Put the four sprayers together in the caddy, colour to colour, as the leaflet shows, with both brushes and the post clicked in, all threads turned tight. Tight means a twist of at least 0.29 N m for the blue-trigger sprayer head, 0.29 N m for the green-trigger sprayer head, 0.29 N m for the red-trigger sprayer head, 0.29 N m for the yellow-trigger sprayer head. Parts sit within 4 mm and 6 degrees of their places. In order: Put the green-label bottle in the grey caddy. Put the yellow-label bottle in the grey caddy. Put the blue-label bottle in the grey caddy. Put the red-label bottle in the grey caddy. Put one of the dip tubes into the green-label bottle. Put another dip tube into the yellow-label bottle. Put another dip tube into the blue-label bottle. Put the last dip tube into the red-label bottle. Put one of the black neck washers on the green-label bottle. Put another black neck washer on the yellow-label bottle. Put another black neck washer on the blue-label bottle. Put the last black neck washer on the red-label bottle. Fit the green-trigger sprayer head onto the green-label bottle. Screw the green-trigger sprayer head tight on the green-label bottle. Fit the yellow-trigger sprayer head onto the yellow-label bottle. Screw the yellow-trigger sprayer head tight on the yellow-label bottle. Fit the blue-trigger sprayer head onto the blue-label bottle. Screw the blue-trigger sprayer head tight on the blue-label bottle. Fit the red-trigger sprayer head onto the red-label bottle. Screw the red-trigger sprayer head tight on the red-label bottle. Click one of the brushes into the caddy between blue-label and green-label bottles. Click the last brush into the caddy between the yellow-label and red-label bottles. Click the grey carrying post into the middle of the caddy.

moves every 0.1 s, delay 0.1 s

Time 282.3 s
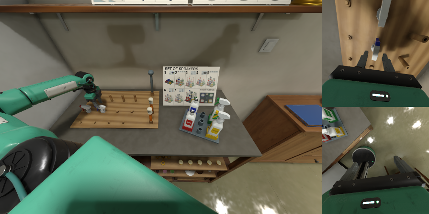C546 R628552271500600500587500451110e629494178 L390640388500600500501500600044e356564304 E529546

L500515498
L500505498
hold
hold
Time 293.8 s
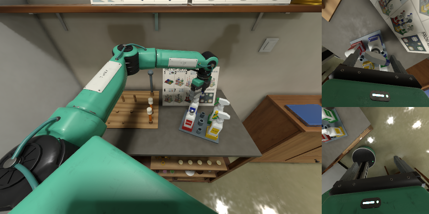C546 R627552271500600500587500451110e628494177 L556610378499600500574500567093e465545362 E529546

L498499500501439499500
L498499500500439500500e504495499
L499499499500440500500
L499499499501440500500
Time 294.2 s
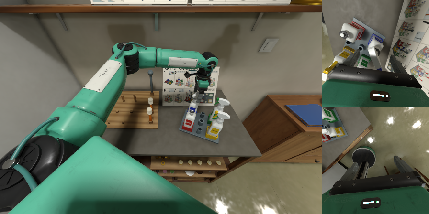C546 R627553271500600500587500451110e628494177 L556610378500600500496500600093e465544361 E529546

L498500499501440500500
L498499500500439500500
L499498500500440499500e503493498
L499499500501440500500
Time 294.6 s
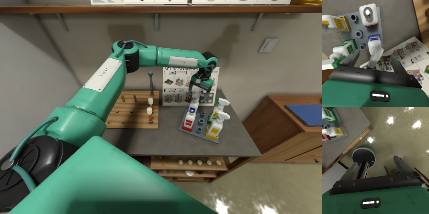C546 R627553271500600500587500451110e628494177 L556610378500600499421500561093e465542361 E529546

L498499499501440500500
L498499499500439500500
L498499500500439500500
L499499500500440500500
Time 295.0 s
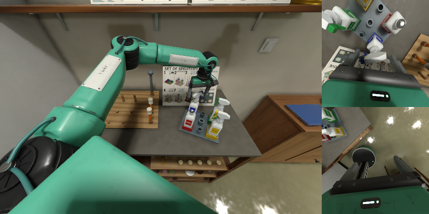C546 R627552271500600500587500451110e628494178 L556610378500600500402500478093e466538360 E529546

L499499500501440500500e504491497
L499499499501440500500
L498499499500443500460
L498499499500464500460
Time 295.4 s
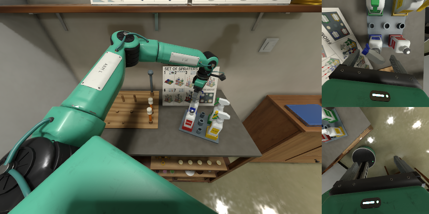C546 R627552271500600500587500451110e628494177 L556610378500600500453500412091e467535359 E529546

L498499500500485500460
L499499499500498500460
L499499499500500500460
hold
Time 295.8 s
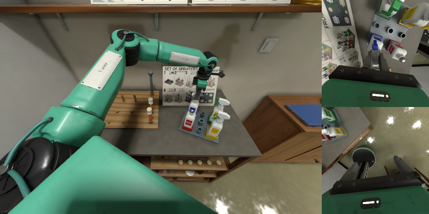C546 R627552271500600500587500451110e628494178 L556610378500600500474500403017e467534359 E529546

L498499500
hold
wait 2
L498499499500525500500
L499499499500549500500
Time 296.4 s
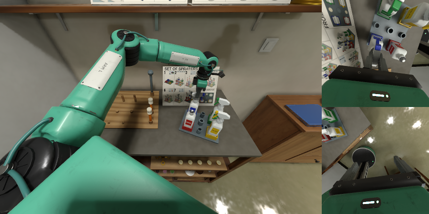C546 R627552271500600500587500451110e628494177 L556610378500600500471500404016e467534359 E529546

L498500499500560500500
L498500499499560500500
L498499499499561500500e501507501
L498499499499561500500
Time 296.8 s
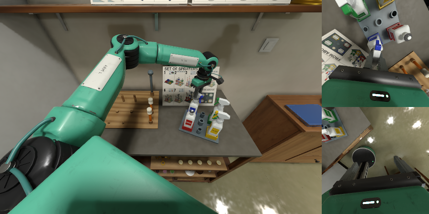C546 R627552271500600500587500451110e628494177 L556610378500600500409500458016e466537360 E529546

L498499499499561500500
L498500499499561501500
L498500499499562501500
L498500499499562501500
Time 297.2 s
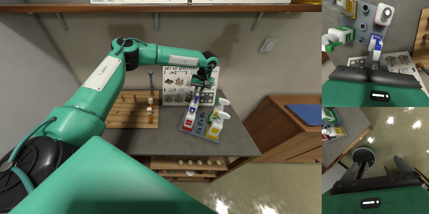C546 R627552271500600500587500451110e628494177 L556610378500600500410500543016e465540361 E529546

L498500499499561501500e502505500
L498500499499560501500
L497500499500561501500
L497500500500561501500
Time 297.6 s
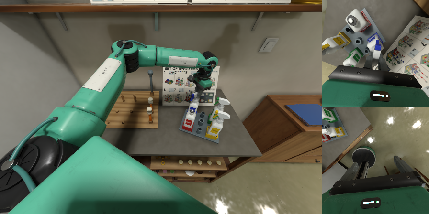C546 R627552271500600500587500451110e628494177 L556610378501600500475500597016e465542361 E529546

L497500500500561501500
L498500500500561501500
L498500500500562501500
L498500500500561501500e505503500
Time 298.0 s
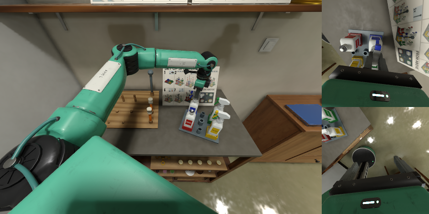C546 R627552271500600500587500451110e628494178 L556610378501600500559500581016e464545362 E529546

L498500500501560501500
L498500500501561501500
L498500500501562500500
L498500500500560500500
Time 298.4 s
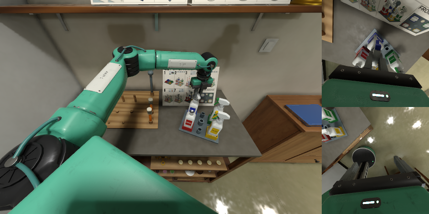C546 R627553271500600500587500451110e628494178 L556610378500600500600500507016e464547362 E529546

L499500500500561500500
L499500500501562500500e503503500
L499500500501561500500
L499500500500556500511
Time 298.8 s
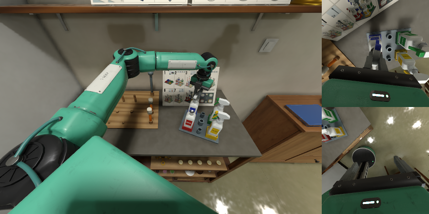C546 R627553271500600500587500451110e628494178 L556611378500600500569500427016e464549362 E529546

L499500500500536500500
L499499499500514500500
L498498499
L498498499500496500540
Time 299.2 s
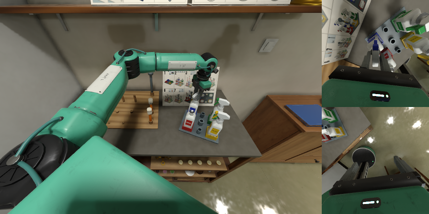C546 R627553271500600500587500451110e628494177 L556611378500600500532500405027e464550362 E529546

L498499500501476500540
L499499500501454500540e502497499
L499499499501441499526
L499499499500439499500
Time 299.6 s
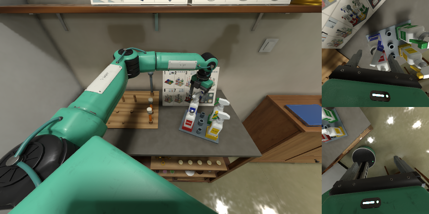C546 R627553271500600500587500451110e629494177 L556611378500600500569500428090e464549362 E529546

L498499499500439500500
L498499500500440500500e504495499
L499499500500440500500
L499499499500440500500
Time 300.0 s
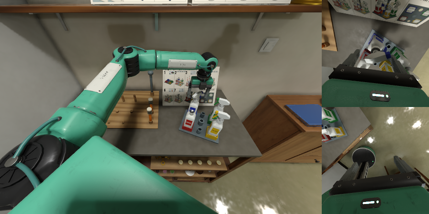C546 R627552271500600500587500451110e628494177 L556610378500600500600500506093e464547362 E529546

L499499499501438500500
L498499500501439500500
L498499500501440499500
L498499499500439499500e501494499
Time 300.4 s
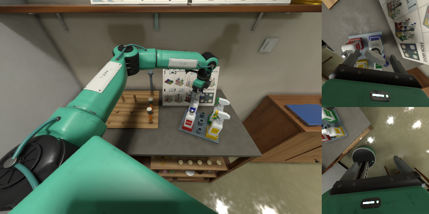C546 R627552271500600500587500451110e628494177 L556610378499600500559500581093e465546362 E529546

L499499499500439500500
L499499499500440500500
L499499499501440500500
L498499500501439500500
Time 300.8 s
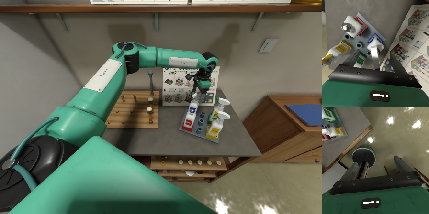C546 R627552271500600500587500451110e628494178 L556610378500600500475500597093e465543361 E529546

L498499500500440500500
L498499499500440500500
L499499499501439500500e504493498
L499499499501439500500
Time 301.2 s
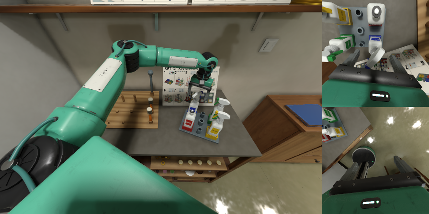C546 R627552271500600500587500451110e628494177 L556610378500600500410500543093e465542361 E529546

L499499500501439500500
L498499500500439500500
L498499500500440500500e505493498
L498499499500440500500
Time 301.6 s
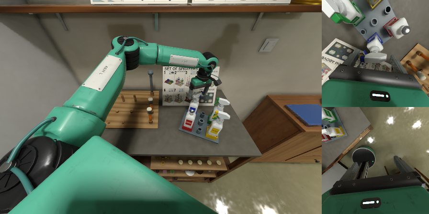C546 R627552271500600500587500451110e628494177 L556610378500600500409500459093e466539360 E529546

L499499499501439500500
L499499499501443500460
L499499500500464500460
L498499500500486500460
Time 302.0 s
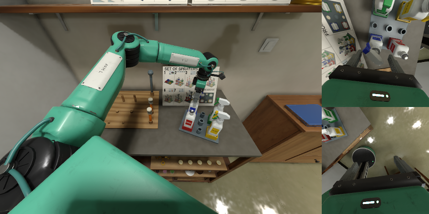C546 R627552271500600500587500451110e628494178 L556610378500600500468500405070e467535359 E529546

L498499499500498500460
L498499499500500499460
hold
L499499500500500500500
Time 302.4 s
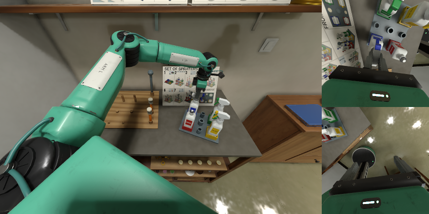C546 R627552271500600500587500451110e628494178 L556610378500600500473500404016e467535359 E529546

hold
hold
hold
hold
L498500499500523499500
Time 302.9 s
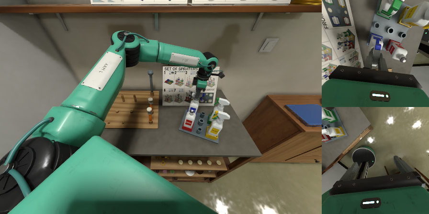C546 R627552271500600500587500451110e628494178 L556610378500600500473500404016e467535359 E529546

L498500499500546500500
L499500499500557500500
L499500499499557500500e501507501
L498500499499557500500
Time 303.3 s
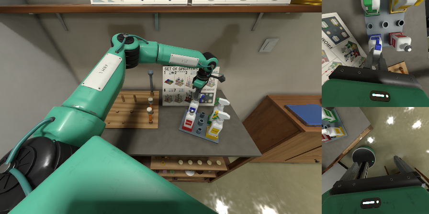C546 R627552271500600500587500451110e628494177 L556611378500600501429500430016e466537360 E529546

L498500499499557500500
L498500499499558500500
L498500499499557501500
L498500499499557501500
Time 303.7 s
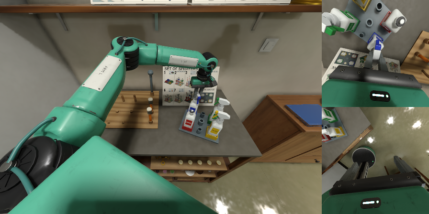C546 R627552271500600500587500451110e628494177 L556610378500600501400500505016e465540361 E529546

L498500499499557501500
L497500499499558501500
L497500499499557501500e503504500
L497500499499558501500
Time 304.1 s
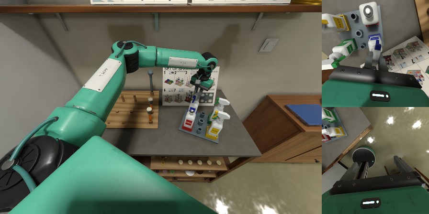C546 R627552271500600500587500451110e628494177 L556611378501600500435500576016e465543361 E529546

L497500499500557502500
L497500499500558502500
L497500500500553502500
L497500500500534501500
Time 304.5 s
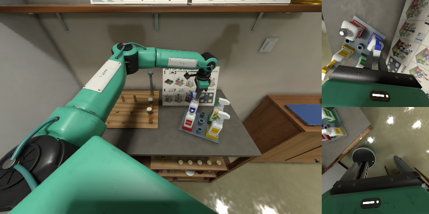C546 R627552271500600500587500451110e628494178 L556611378501600500513500599016e464545362 E529546

L497500500500515501500
hold
hold
L498500500500507501500
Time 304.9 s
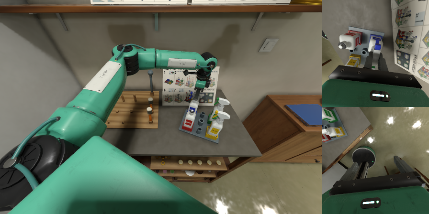C546 R627552271500600500587500451110e628494178 L556611378501600500540500591016e464546362 E529546

L498500500500511501500
L498500500500509501500
hold
hold
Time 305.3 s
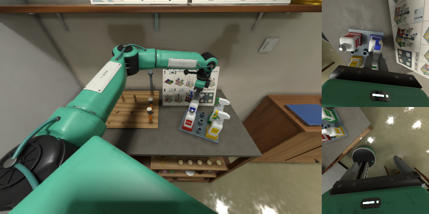C546 R627552271500600500587500451110e628494178 L556611378501600500547500588017e464546362 E529546

L498500500500503501528
hold
hold
hold
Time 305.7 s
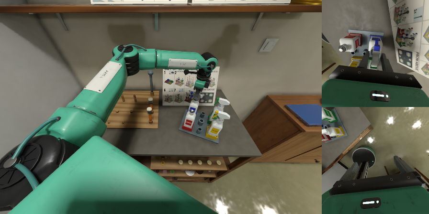C546 R627552271500600500587500451110e628494178 L556611378500600500549500587044e465546362 E529546

hold
hold
L498499499
L498496499
L498480499
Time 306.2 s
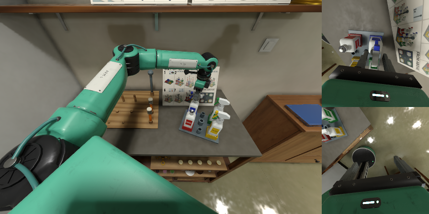C546 R627552271500600500587500451110e628494177 L556611378500600500550501587045e465546362 E529546

L495463500
L479462500501499499500e481480500
L459474501501497500500e462485502
L444489503500496500500e450495503
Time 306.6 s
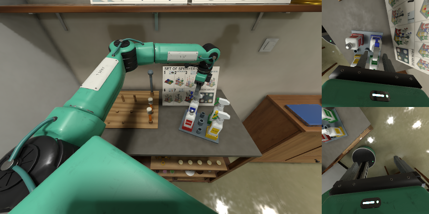C546 R627552271500600500587500451110e628494177 L553600378500600500549500587045e461540361 E529546

L440499503499496500500e447500501
L440506503499496500500
L442507502500495500500
L441508502500495500500
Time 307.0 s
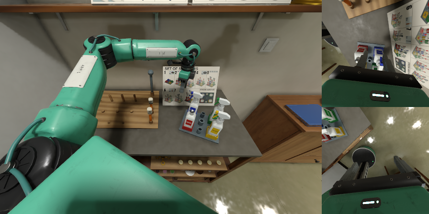C546 R627552271500600500587500451110e629494177 L530598380500600500544500590045e439539362 E529546

L441509502500496501500
L441510502499496501500
L442509503499496500500e451506484
L441509503500495500500
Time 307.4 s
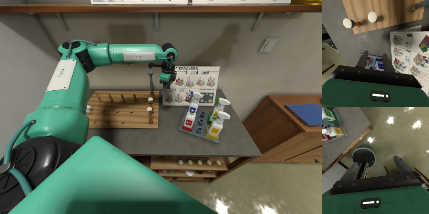C546 R627552271500600500587500451110e629494178 L506602381500600500539500592045e416542358 E529546

L443508502500496500500
L442510501500496501500
L442509502500496501500
L442509502500495500500
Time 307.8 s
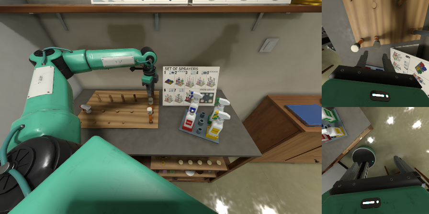C546 R628552271500600500587500451110e629494178 L482606382500600500533500594045e395546349 E529546

L442509502500495500500
L441509502500496500500
L442508502500496501500
L442509502500496501500
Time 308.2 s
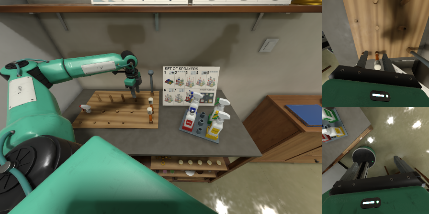C546 R628552271500600500587500451110e629494178 L458610383501600500527499596045e378552336 E529546

L443509502499495500500
L442509502500495500500
L442508502500496500500
L444508501500496500500
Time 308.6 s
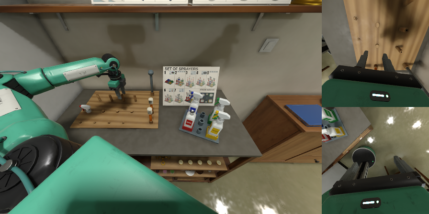C546 R628552271500600500587500451110e629494178 L434614385500600500520500598045e366557322 E529546

L443509501500496501500
L443509502500496501500e486509473
Re500502502 L442509502500495500500e488510475
L443509502500495500500e490508477
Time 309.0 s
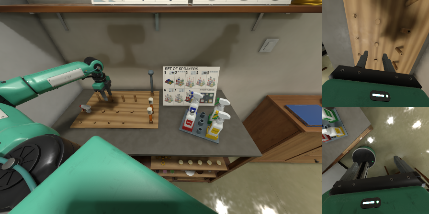C546 R628552271500600500587500451110e629494178 L410618386500600500515500599045e358560310 E529546

L443508502501496500500e492505480
L443509501500496501500e493504482
L443508501500496501500e495504486
L447508501500496501500e496502489
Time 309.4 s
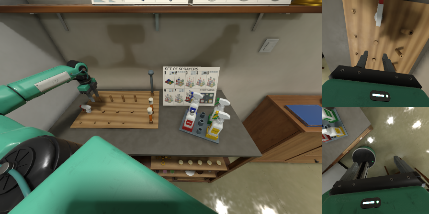C546 R628552271500600500587500451110e630494178 L386623387500600500508500600045e354563301 E529546

L453508502501496500500e498503494
L460512501500497500500
L469514501500498500500
L483513499500499501500
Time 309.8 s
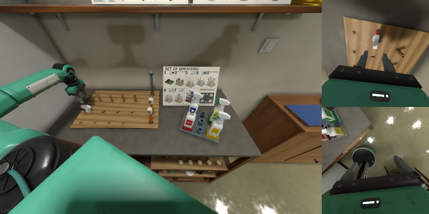C546 R628552271500600500587500451110e630494178 L366627389501600500503500600045e353564297 E529546

L495508499501499501500
L500504499
hold
hold
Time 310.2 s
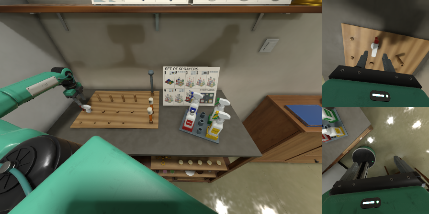C546 R628552271500600500587500451110e630494178 L361632389500600500502500600045e353564297 E529546

hold
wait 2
L503498498
hold
hold
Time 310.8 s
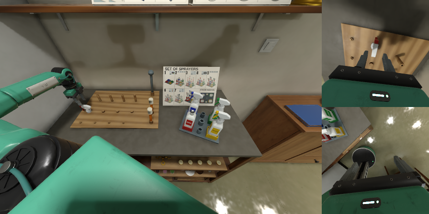C546 R628552271500600500587500451110e630494178 L362632389500600500502500600045e353564297 E529546

hold
L501515497
L502530496
L502534497
